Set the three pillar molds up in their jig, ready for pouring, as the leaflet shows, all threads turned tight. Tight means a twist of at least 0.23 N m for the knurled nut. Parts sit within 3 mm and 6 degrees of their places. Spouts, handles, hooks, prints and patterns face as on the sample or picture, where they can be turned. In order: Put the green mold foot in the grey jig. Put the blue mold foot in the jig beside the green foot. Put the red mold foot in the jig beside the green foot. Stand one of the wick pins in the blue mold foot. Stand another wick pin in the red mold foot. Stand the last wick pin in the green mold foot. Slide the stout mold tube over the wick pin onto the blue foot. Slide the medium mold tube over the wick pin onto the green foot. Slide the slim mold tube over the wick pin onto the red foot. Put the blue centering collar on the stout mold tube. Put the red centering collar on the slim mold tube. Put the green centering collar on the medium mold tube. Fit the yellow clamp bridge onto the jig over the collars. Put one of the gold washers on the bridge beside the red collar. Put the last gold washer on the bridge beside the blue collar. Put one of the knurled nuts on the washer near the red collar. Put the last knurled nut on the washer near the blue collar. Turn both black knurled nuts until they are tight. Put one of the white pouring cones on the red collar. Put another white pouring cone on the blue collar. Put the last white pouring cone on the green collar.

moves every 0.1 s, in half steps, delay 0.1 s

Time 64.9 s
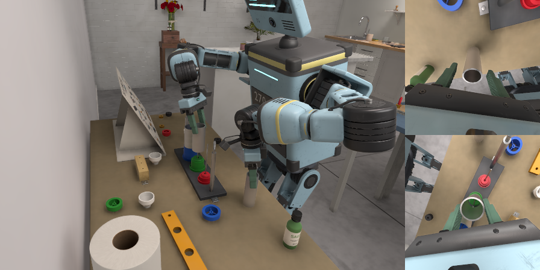C527 R501617480526595485449501414048e483563566 L544635433515599498511501599068e587560381

R500532500
R500520500
R500514500
R500512500
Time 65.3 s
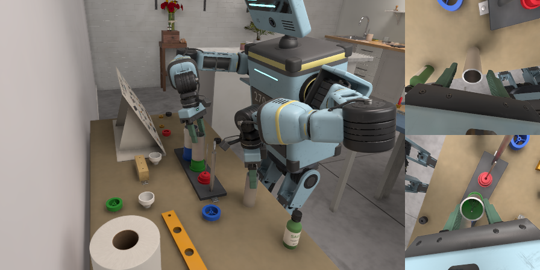C527 R501625480526595485449501414048e482567566 L544635433514599498511501599068e587560381

R500514500
R500518500
R500518500
R500522500
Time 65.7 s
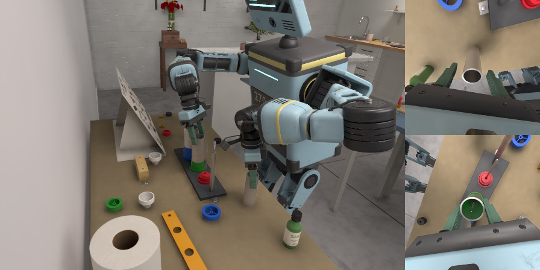C527 R501626480526595485449500414048e483568565 L544635433514599498511501599068e587560381

R500526500
hold
hold
R501518502
